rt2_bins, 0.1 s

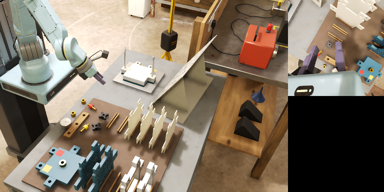R 538 -114 247, 56 27 -78, 65 -73 21, 42. Base. Camera 1027 -869 962, -28 69 -66, 91 40 4

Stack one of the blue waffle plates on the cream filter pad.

0 130 112 124 136 119 119 107 128 128 128
